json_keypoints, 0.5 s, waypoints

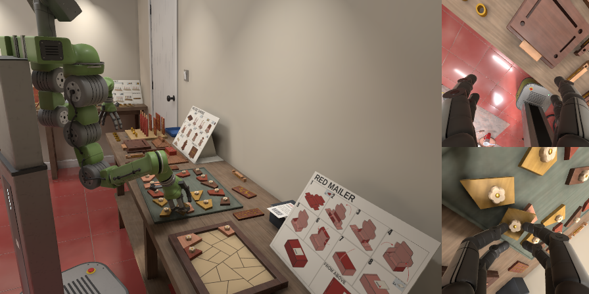R 321 -465 46, 53 5 -85, 68 58 45, 22, tips 18 -18 146, 18 19 147, -18 19 147, -18 -19 147. L 459 462 159, 0 0 -100, 34 -94 0, 126, tips 18 74 147, 18 -74 147, -18 -74 147, -18 74 147. Base. Camera -355 -1323 640, 68 67 -30, 71 -70 4
{"right": {"points": [257.2, -470.7, 148.1, 306.5, -477.1, 36.9, 334.7, -452.9, 55.9], "thumb": [18.3, -18.5, 146.4], "index": [18.4, 19.3, 146.5], "middle": [-18.4, 19.3, 146.5], "ring": [-18.4, -19.1, 146.6]}, "left": {"points": [459.9, 461.7, 279.0, 484.0, 392.9, 158.9, 434.6, 530.4, 159.1], "thumb": [18.4, 74.0, 146.6], "index": [18.4, -74.1, 146.5], "middle": [-18.4, -74.1, 146.5], "ring": [-18.4, 74.1, 146.5]}, "base": [0.0, 0.0, 0.000]}

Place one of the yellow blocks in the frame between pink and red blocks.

{"right": {"points": [257.1, -470.5, 147.8, 312.9, -471.5, 41.0, 328.1, -458.4, 51.2], "thumb": [18.3, -12.8, 145.4], "index": [18.4, 11.2, 145.0], "middle": [-18.4, 11.2, 144.7], "ring": [-18.4, -10.8, 144.9]}, "left": {"points": [460.0, 461.6, 278.7, 484.1, 392.9, 158.6, 434.8, 530.4, 158.9]}, "base": [-0.2, -0.1, 0.000]}
